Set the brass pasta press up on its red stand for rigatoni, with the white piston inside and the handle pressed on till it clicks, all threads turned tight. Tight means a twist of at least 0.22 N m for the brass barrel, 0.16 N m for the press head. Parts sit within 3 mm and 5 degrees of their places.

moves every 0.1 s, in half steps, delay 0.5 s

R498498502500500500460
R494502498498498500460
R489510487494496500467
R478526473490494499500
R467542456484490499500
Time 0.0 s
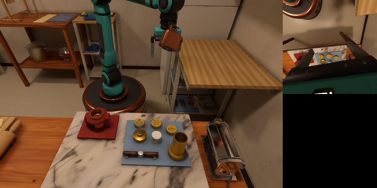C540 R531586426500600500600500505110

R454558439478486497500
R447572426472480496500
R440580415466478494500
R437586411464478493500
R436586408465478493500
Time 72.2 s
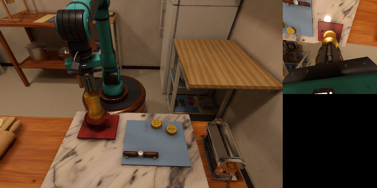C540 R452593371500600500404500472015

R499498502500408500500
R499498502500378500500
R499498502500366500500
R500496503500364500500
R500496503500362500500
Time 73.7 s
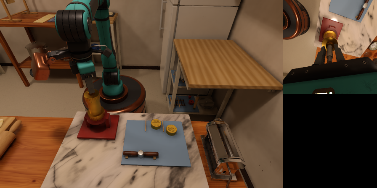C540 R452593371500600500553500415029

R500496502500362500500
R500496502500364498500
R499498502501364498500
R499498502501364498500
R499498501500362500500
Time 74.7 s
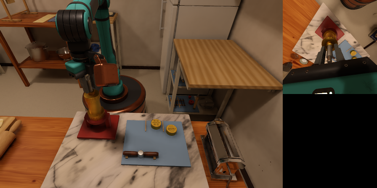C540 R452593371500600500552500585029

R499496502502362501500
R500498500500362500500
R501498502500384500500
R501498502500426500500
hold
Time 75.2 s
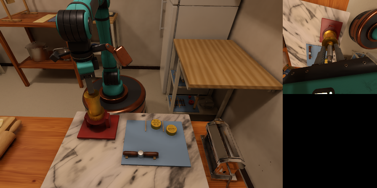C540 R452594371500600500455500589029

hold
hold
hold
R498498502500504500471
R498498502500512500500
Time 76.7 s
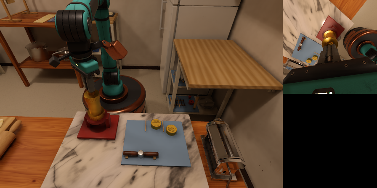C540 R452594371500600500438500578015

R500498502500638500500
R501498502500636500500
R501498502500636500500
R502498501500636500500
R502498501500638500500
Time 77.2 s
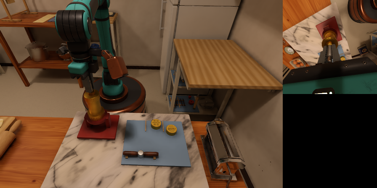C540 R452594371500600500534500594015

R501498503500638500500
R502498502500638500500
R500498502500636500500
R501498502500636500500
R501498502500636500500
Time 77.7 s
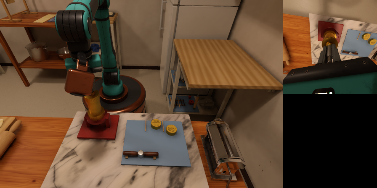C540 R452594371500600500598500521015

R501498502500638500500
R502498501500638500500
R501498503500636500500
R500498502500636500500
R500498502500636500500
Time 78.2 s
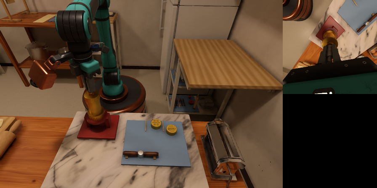C540 R452594371500600500569500428015

R500498502500638500500
R501498502500638500500
R501498502500636500500
R500498503500616500500
R501498503500574500500
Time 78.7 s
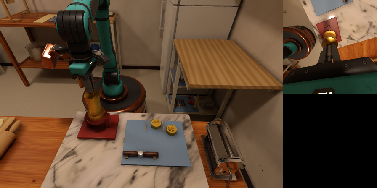C540 R452594371500600500475500403015

hold
hold
hold
hold
R501498502500498500526
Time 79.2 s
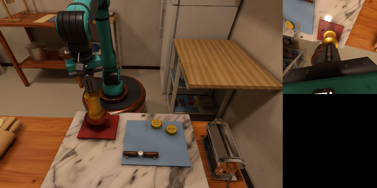C540 R452594371500600500406500465015

R501498502500488500500
R499500502500452500500
R499504502500412500500
R499508502500384500500
R501508503500372500500
R500508503500368500500
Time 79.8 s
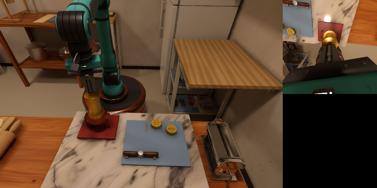C540 R452594371500600500404500473021

R500508503498368501500
R499508503498368501500
R501508502498368501500
R500508502500368500500
R500508502500376500500
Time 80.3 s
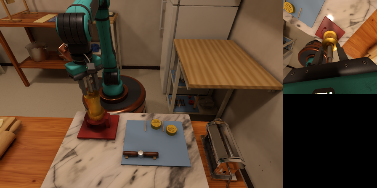C540 R452596371500600500436500423041

R499504502500412500500
R499500502498454499500
hold
hold
hold
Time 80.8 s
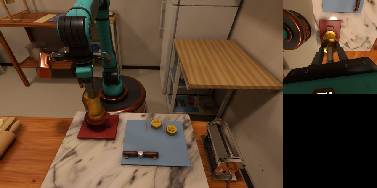C540 R452598371500600500538500408041

hold
R502498501500502500460
R500498503500510500500
R500498503500548500500
R500498503500590500500
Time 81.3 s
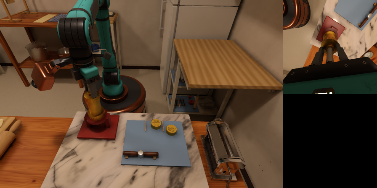C540 R452598371500600500563500423041

R499498502500622500500
R499498502500630500500
R499498502500626500500
R500498502500616500500
R500498502500598500500
R501498502500582500500
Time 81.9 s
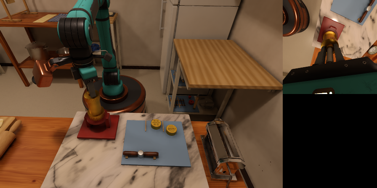C540 R452599371500600500544500410027

R501498502500560500500
R501498502500542500500
R500498503500524500500
hold
R500498503
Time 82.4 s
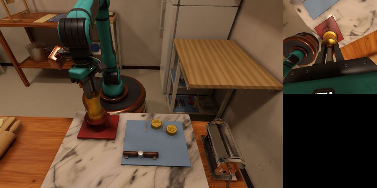C540 R452599371500600500458500409027

hold
hold
R500498503501504501517
hold
hold
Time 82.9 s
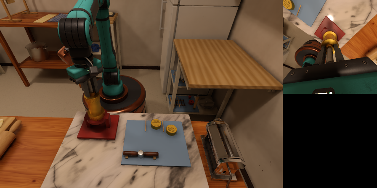C540 R452599371500600500434500425027

hold
R500492503
R500480503
R501458501
R500432500
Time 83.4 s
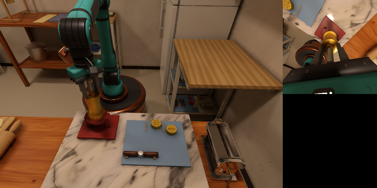C540 R452599371500600500433500426044

R504412499
R512396492499496499500
R531416477499488499500
R559468454500474500500
R584520435500466500500
R597552423500460500500
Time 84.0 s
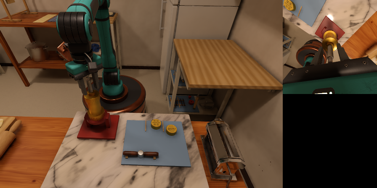C540 R452593371499600500432500426044

R601560422500460500500
R599560422500458500500
R601560423499458498500
R600560423499458498500
R598564423499460498500
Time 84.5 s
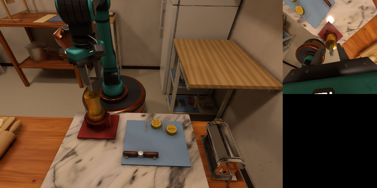C540 R460581364500600500441500419044

R593572426499462498500
R582588435499466498500
R565604450498472498500
R545614465498482500500
R524616481498490500500
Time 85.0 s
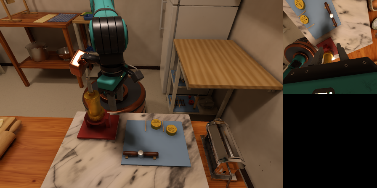C540 R482594347499600500469500405044

R509606493
R500592500
R498572502
R498552502
R498532502
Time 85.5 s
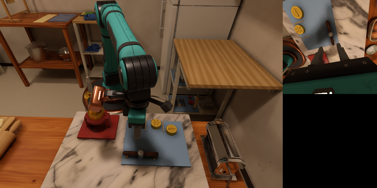C540 R498614334499600500492500400044

hold
R498504502
hold
hold
hold
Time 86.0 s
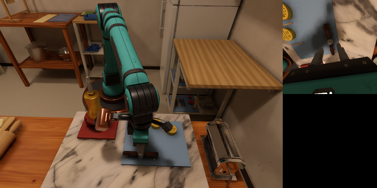C540 R500633333499600500494500400044

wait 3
R496496500
hold
hold
R498496502
hold
hold
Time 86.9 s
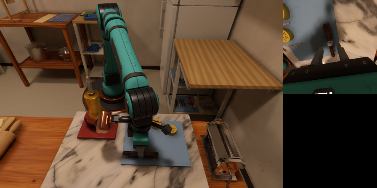C540 R500635333499600500493500400044

R498510502
R500526500500498500500
R500546500
R500558500500496500500
R498554502
R498542502
R498522502
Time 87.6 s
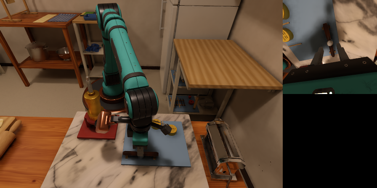C540 R500636333499600500493500400044

hold
hold
hold
R498496502500500498460
R498496502500500498460
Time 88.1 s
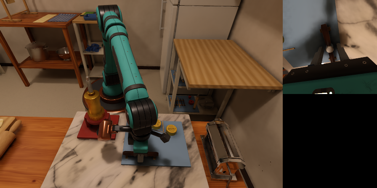C540 R500647333499600500495500400044

R498498502500500500460
hold
R500496502
R500484502
R500470502
R498442502
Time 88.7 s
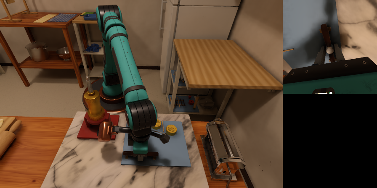C540 R500647333500600500495500400023

R498420502
R496392502
R494374504
R485364511
R473364521
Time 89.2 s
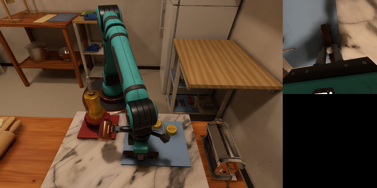C540 R500646333499600500495500400023

R456372536
R442382549500502498500
R429394560
R419404564
R413410569
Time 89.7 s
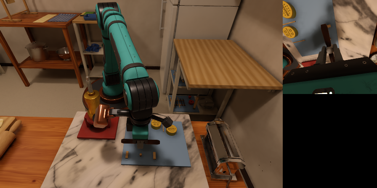C540 R499624333499600500495500400023

R412412571
R410414573
R412414573500502502500
R412414573
R414416571
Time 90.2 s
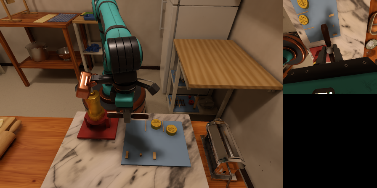C540 R487600343500600500494500400023

R418420567
R426430561
R441456550
R454482539
R473508524502502500500
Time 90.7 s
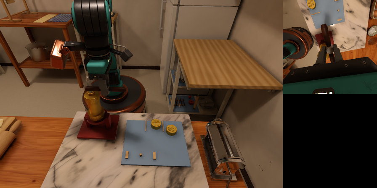C540 R468583358500600499494499400023

R487516513
R496514504
hold
hold
hold
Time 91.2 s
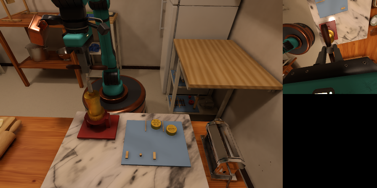C540 R454571370500600499494499400023

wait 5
R502498504
hold
hold
R500498502
hold
hold
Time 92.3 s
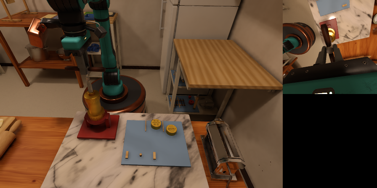C540 R452573371500600500493500400023

R500506502
R500514502
R500520502
R500522502
R500520502
R500520502
R500518502
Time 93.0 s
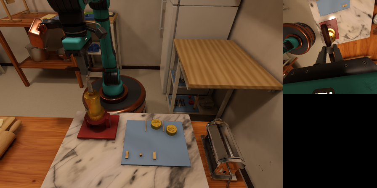C540 R452574371500600500493500400023

R500516502
hold
R500504502
hold
hold
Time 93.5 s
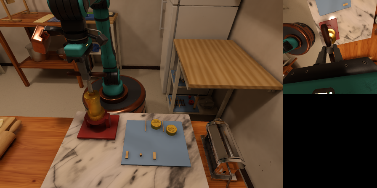C540 R452579371500600500493500400023

R500500502500500500511
hold
hold
hold
R500494502
R500486502
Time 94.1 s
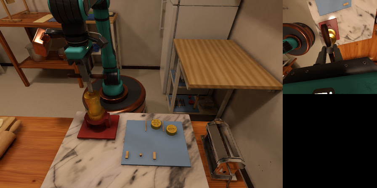C540 R452581371500600500493500400023

R502476502
R502468502
R500466502
R500470502
R500478502
hold
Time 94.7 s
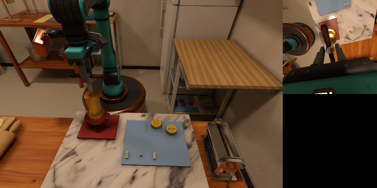C540 R452580371500600500493500400034

hold
hold
hold
R500498502500498500466
hold
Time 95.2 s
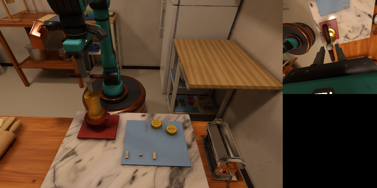C540 R452575371500600500493500400034

R498504502
R498508504
R498514504
R500516502
R500518502
R500524502
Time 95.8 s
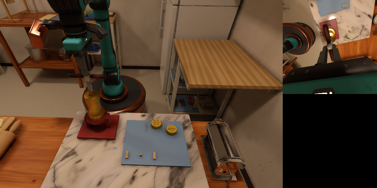C540 R453574371500600500493500400006

R500528500
R502530502
hold
R502528502
R502520502
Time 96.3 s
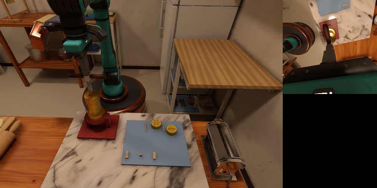C540 R452576371500600500494500400000

R502508502
R502500502
R500494502
R500492502
hold
hold
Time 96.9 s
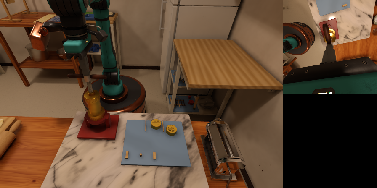C540 R452576371500600500494500400000

hold
hold
R500496502500500500536
hold
hold
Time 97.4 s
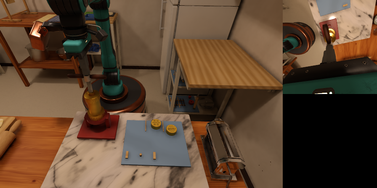C540 R452575371500600500494500400000

R500498502
hold
R500500502
R500502502
R500508502
R500516502
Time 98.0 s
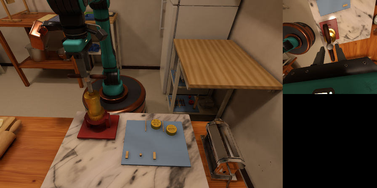C540 R452575371500600500494500400036

R500522502
R500522502
R500514502
hold
hold
hold
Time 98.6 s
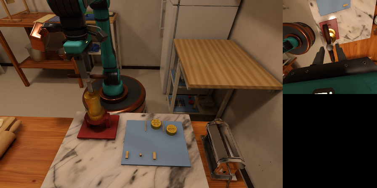C540 R452577371500600500494500400036

R500498502498500500464
hold
hold
hold
hold
R500496502
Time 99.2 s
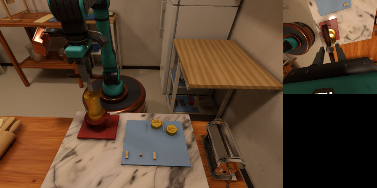C540 R452580371500600500494500400036

R500494502
R500492502
R500490502
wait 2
R500494502500500500537
R500496502
R500500502
hold
R500490502
R500474502
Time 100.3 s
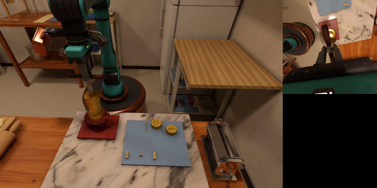C540 R452580371500600500494500400025

R500452504498498502500
R499434508496492504500
R497432518487478509500
R494438528479464513500
R493454534472452517500
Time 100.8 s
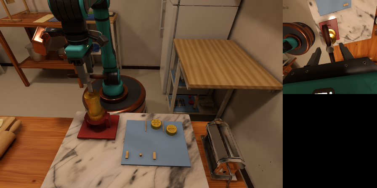C540 R452579371500600500494500400060

R495468536470446517500
R497480534467444515500
R498484536466444513500
R498486534465446510500
R500486534468450507500
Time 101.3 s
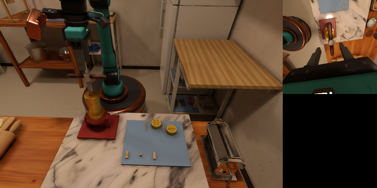C540 R452567374495600492508492401060

R501488529473456504500
R502490523477464502500
R502492517481474501500
R501492513487482501500
R500494507493490500500
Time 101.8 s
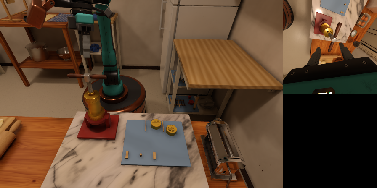C540 R451563381494594466548473416060

hold
hold
R500498503
hold
hold
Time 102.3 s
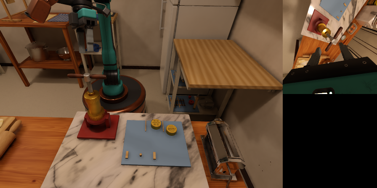C540 R452561385502588453565463434060

hold
hold
hold
hold
hold
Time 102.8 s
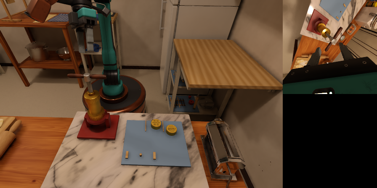C540 R452561385502588452566463435060

hold
hold
hold
hold
hold
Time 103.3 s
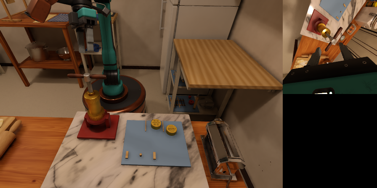C540 R452561385502588452566463435060

done
